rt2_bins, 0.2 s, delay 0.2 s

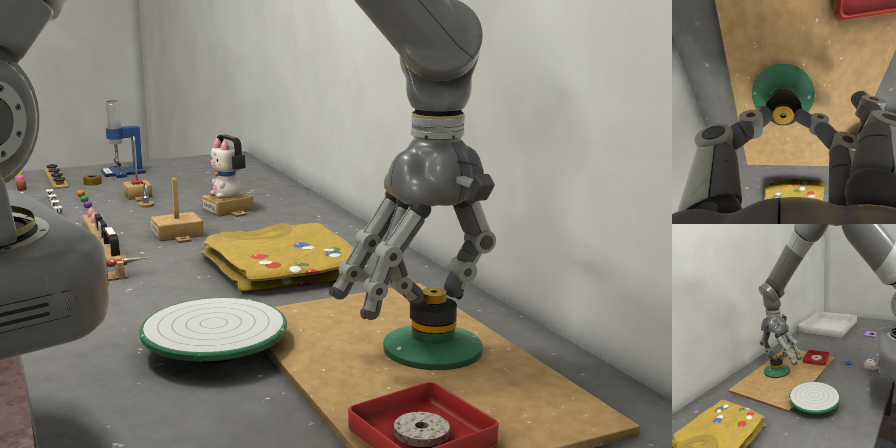R 563 -63 96, -1 0 -100, -97 25 0, 30, tips 0 -28 175, 30 95 175, 0 25 177, -30 108 170. Camera -114 -771 453, 58 77 -28, 80 -60 -1

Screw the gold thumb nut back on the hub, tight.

0 128 128 128 129 129 216 194 128 128 128 128 135 123 128 129 129 128 131 125
